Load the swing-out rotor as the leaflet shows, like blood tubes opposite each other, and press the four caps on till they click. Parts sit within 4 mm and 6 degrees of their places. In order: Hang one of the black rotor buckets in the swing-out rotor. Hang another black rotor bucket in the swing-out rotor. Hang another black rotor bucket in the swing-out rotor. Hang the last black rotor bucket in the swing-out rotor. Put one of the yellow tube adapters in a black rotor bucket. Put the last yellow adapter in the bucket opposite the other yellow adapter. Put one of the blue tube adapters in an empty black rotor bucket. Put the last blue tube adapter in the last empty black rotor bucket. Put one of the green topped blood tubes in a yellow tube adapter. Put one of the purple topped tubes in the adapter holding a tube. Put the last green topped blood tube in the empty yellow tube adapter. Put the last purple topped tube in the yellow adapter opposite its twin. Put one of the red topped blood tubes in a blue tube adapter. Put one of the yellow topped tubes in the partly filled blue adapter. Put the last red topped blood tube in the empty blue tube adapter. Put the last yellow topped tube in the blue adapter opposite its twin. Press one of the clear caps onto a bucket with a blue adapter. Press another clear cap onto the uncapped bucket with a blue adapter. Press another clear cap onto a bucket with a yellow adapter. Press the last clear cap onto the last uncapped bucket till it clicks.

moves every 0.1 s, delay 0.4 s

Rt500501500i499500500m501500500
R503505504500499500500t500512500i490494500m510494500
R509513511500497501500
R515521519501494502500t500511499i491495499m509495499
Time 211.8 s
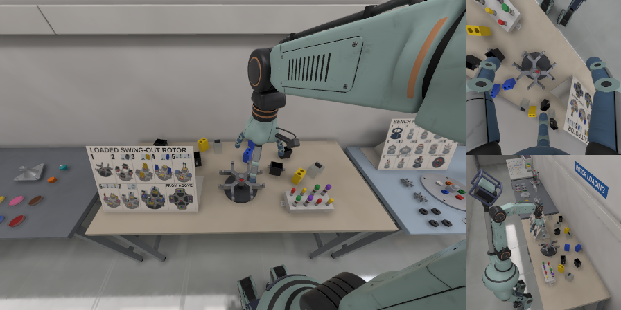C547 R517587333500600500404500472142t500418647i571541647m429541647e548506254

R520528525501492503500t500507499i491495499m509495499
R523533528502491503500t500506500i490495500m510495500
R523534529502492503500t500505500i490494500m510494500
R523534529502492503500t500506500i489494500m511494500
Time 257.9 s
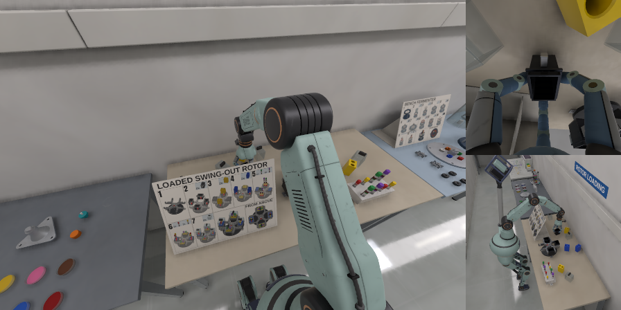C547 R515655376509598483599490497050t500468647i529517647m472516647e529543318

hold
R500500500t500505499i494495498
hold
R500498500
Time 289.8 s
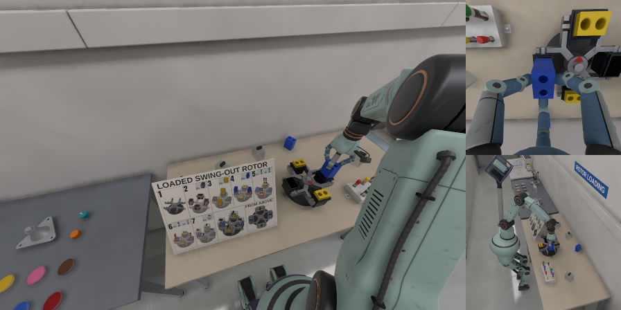C547 R604627361500600499403500526037t500473646i523513646m477513646e567522296

R500518500
R500514500
R500510500
hold
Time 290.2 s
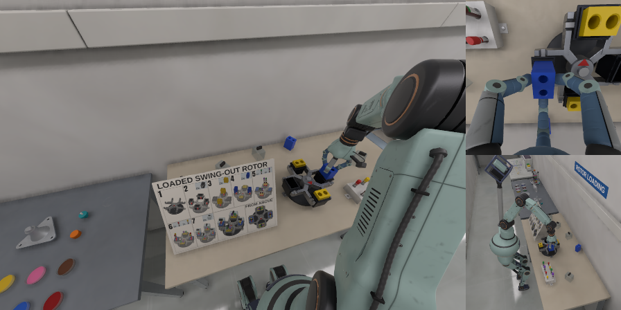C547 R604635361500600499403500526037t500473646i523513646m477513646e568524299

R500501499
hold
hold
R500500500t500505498i494496498m504498498
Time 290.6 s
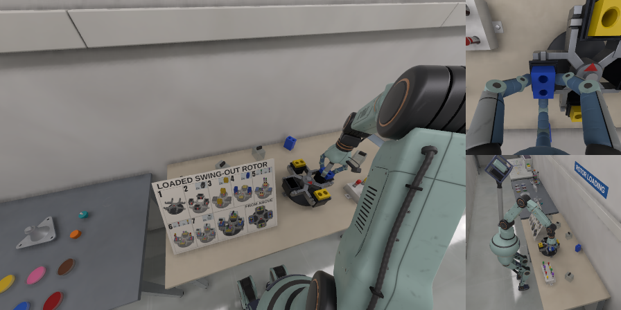C547 R604640361500600499403500526037t500473646i523513646m477513646e569526301

Rt500502499i498498499m501499499
Rt500499500i501501500m499501500
Rt500497500i503502500m497501500
Rt500495500i504503500m496502500
Rt500493500i506503500m494503500
Rt500496500i504502500
hold
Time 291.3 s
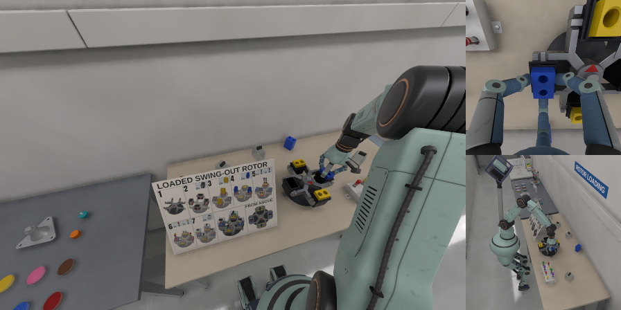C547 R604640361500600499403500526040t500472647i524514646m477514646e569526301

hold
hold
R500494500
R500487500
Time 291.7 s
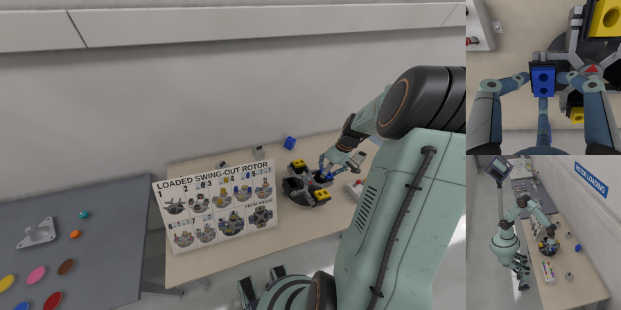C547 R604640361500600499403500526052t500466647i529517646m471516646e569526301

R500480500
R500475500
R500478500
R500484500
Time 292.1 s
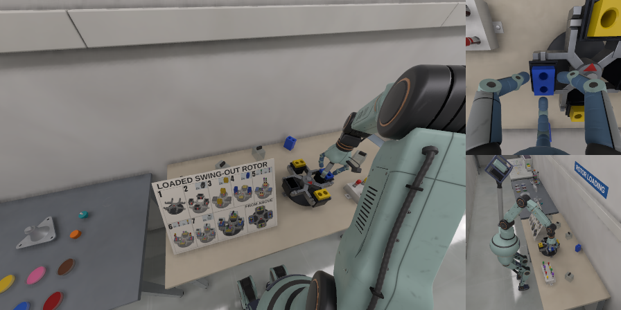C547 R604637361500600499403500526052t500466647i530517646m470517646e568525300

R500492500
hold
hold
hold
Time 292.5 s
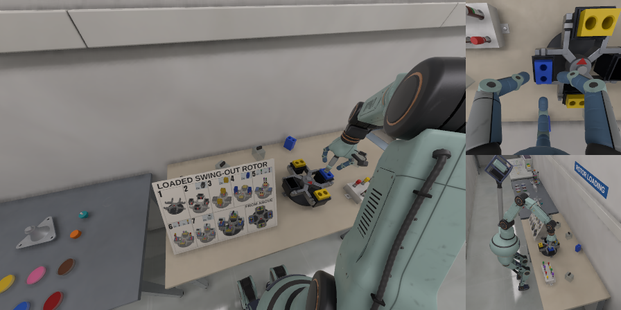C547 R604628361500600499403500526052t500466647i530517646m470517646e567522296

B500499500
B500495500
B500490500
B500485500
B500480500
B500476500
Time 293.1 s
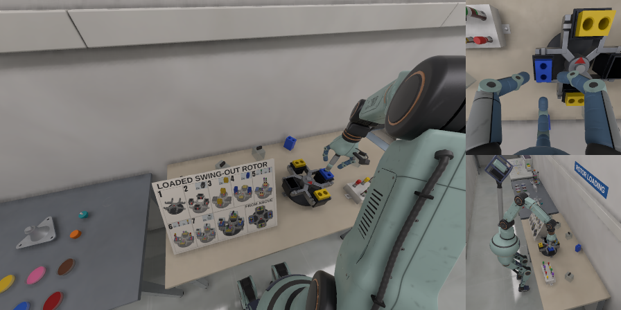C547 R604628361500600499403500526052t500466647i530517646m470517646e567522296

B500472500
B500469500
B500467500
B500465500
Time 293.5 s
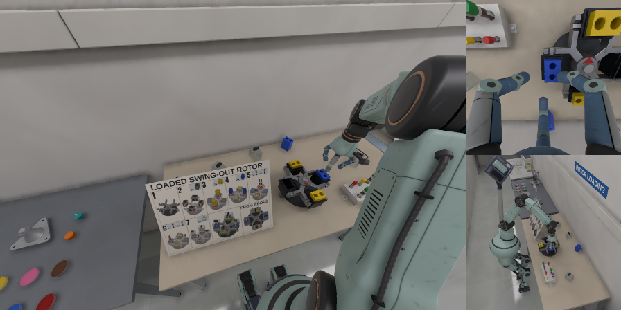C547 R604628361500600499403500526052t500466647i530517646m470517646e568522297

B500464500
B500463500
B500464500
B500466500
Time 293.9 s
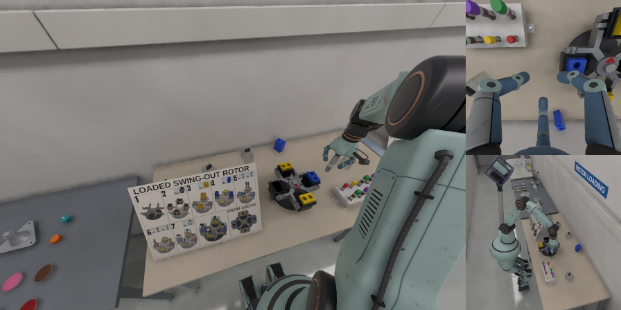C547 R604628361500600499403500526052t500466647i530517646m470517646e568522297

B500468500
B499470500
B499474500
B500478500
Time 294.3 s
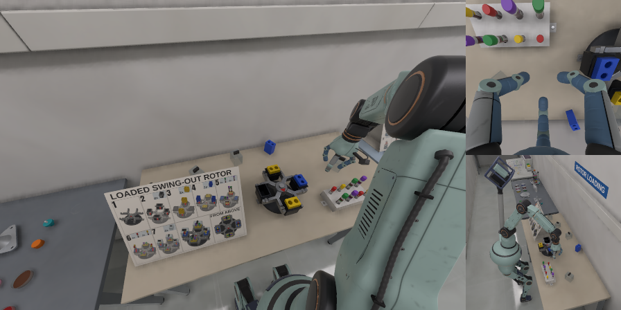C547 R604628361500600499403500526052t500466647i530517646m470517646e568522297

B500483500
B500487500
B500492500
hold
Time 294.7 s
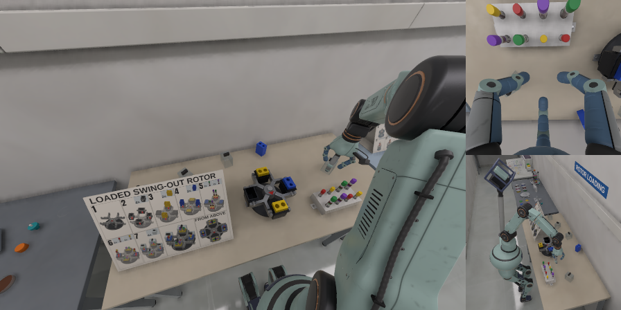C547 R604628361500600499403500526052t500466647i530517646m470517646e567522297

hold
R497500501t500499500i501500500m499501500
R491501507501498500500
R482503514502496501500
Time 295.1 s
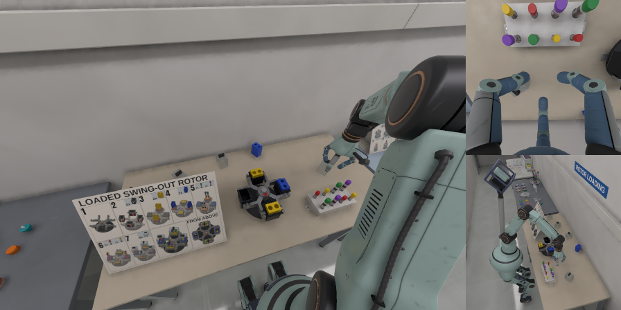C547 R604628361500600499403500526052t500466647i530517646m470517646e566522296

R472505521502495501500
R465506526503493500500
R461506528504492500500
R461506529504493501500
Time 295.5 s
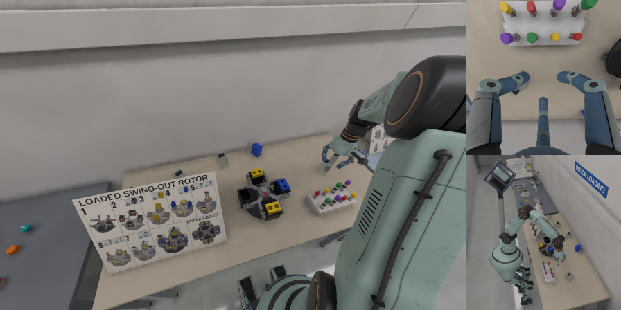C547 R601628363500600500403500524054t500465647i530517646m470517646e565522297

R460506530504493501500
R461506529504492501500
R460506529504492501500
R461506529504493501500
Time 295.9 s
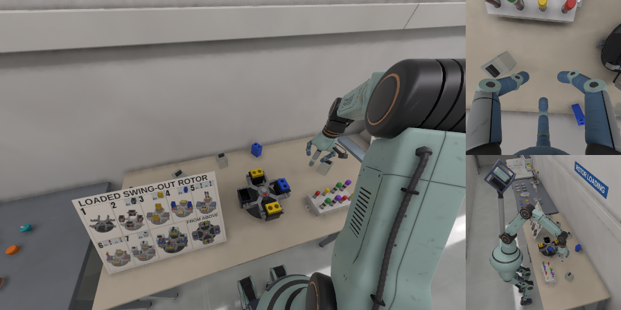C547 R586631374499600504401499514054t500465647i530517646m469518646e560525302

R460507529504492501500
R461506529504492500500
R461506530505493500500
R460506530505493500500
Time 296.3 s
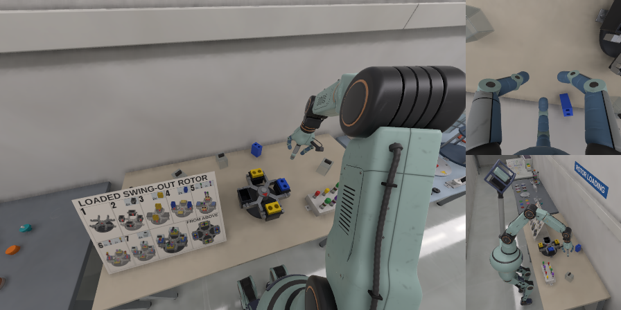C547 R568633387497600509400497502054t500465647i530517646m469518646e555529308

R462506528504493500500
R465507526504493500500
R469508523504494500500
R474508519503495500500
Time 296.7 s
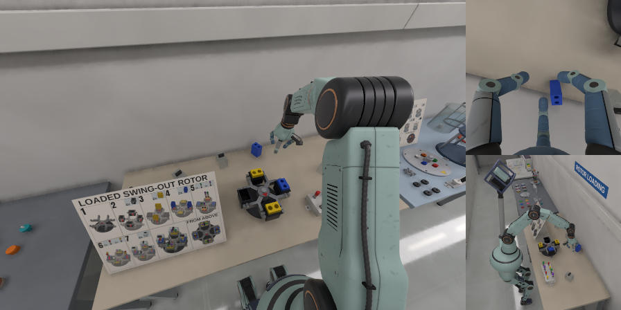C547 R550636401496599515400498490054t500465647i530517646m469518646e548536315

R480510515502497501500
R488511510502499501500
R494509505501499500500
R498506501
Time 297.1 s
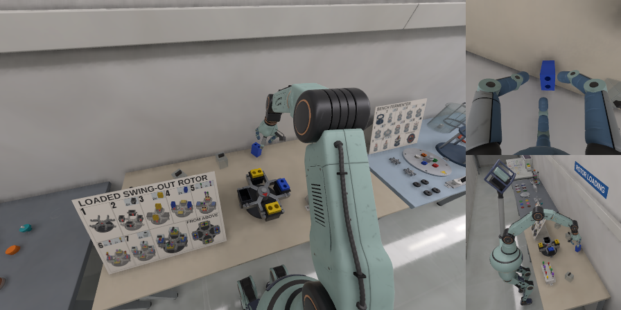C547 R535639411495598519402499481054t500465647i530517646m469518646e543543321

R500504500
hold
hold
hold
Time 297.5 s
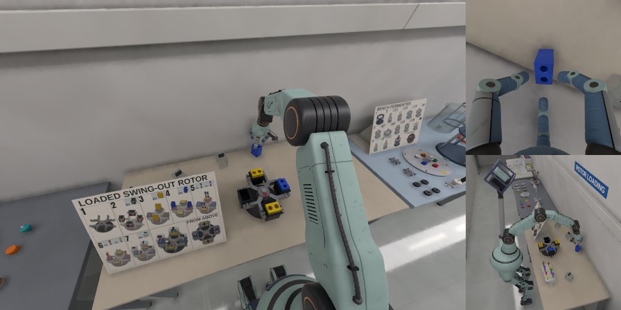C547 R530643415495598520402499478054t500465647i530517646m469518646e541547323

R501504500503500501500
R502509499506500502500t500505500i496498500m504498500
R502514499
R501516500t500505500i496498500m504498500
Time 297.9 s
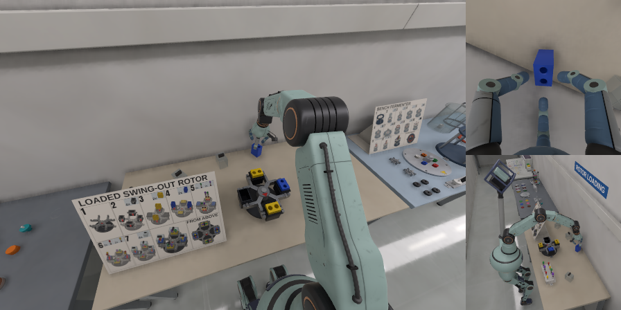C547 R531644415495598520402499478054t500465647i530517646m469518646e541547323

R500515500t500505500i496498500m504498500
R500509500t500505500i496498500m504498500
Rt500505500i496498500m504498500
Rt500501500i499500500m501499500
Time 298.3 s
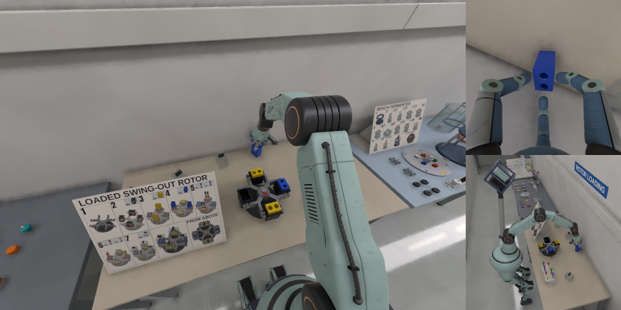C547 R531650415493597525402498478046t500470647i527515646m473516646e542547323

Rt500504498i496497498m505497498
Rt500507497i492495496m509495496
R500501500i492495497
Rt500506498
Ri494495498m507496498
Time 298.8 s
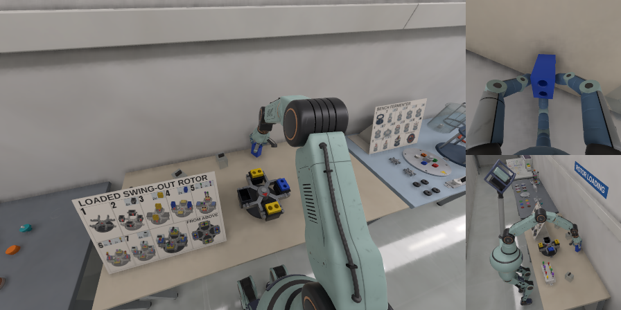C547 R531652415493597525402498478039t500474646i524514646m476514646e542548324

hold
R500498500
R500488500500501500500
R500475500500503500500
R499461499501504500500
R499452497500505500500
R497451489500506500500
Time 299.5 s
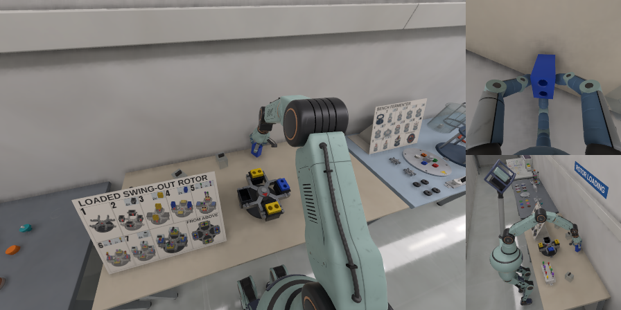C547 R531650415493597525402498479038t500474646i524514646m476514646e542547323

R494455480500507500500
R491464469499507500500
R489473459499506500500
R487484453499506500500
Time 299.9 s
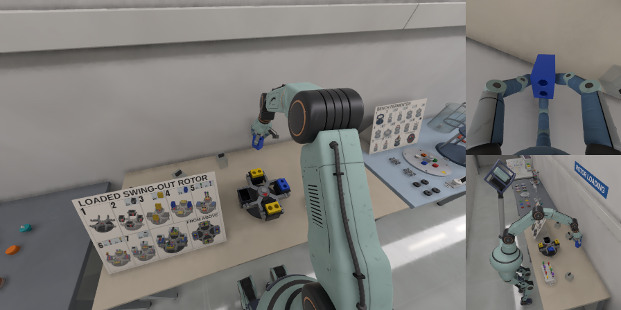C547 R531631413495596526401498486038t500474646i524514646m477514646e541537316

R486492450499507500500
R485497449499507500500
R486498450499506500500
R486498450499506500500
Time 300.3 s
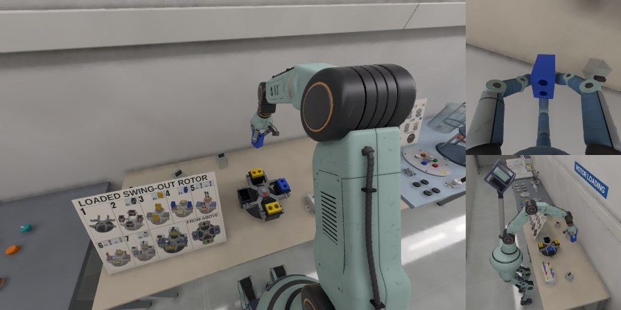C547 R526619396497596527400498496038t500474646i524514646m477514646e540524300

R486498449499507500500
R485498448499507500500
R485498450499506500500
R486499450499506500500
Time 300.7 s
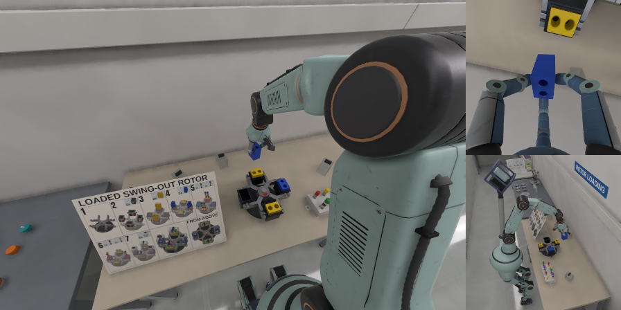C547 R520617374500596527400498506038t500474646i524514646m477514646e540514284

R487501452498506500500
R488504457498506500500
R490507465499505500500
R492510475499503500500
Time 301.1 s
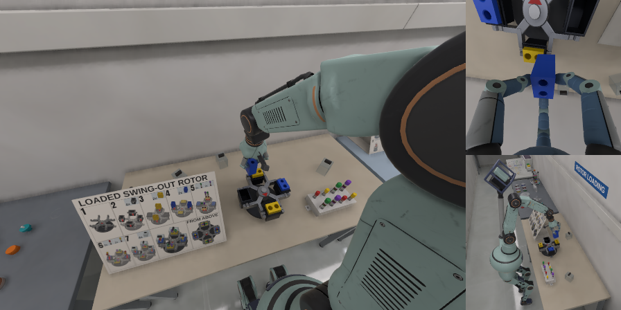C547 R514617351503596527401498516038t500474646i524514646m477514646e542508268

R495513484
R497512492i492495497m505495498
R499508497
R500504500
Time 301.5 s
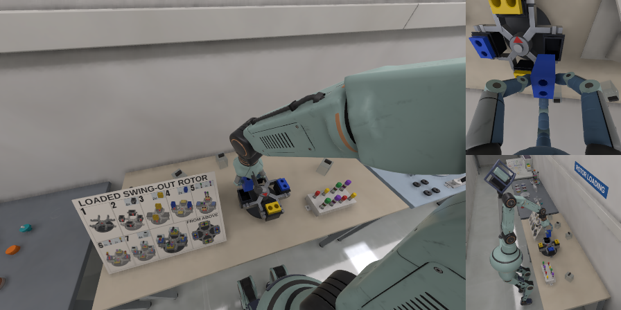C547 R510619336505596526403499524038t500474646i524514646m477514646e545507261

hold
hold
hold
R500503500499501500500
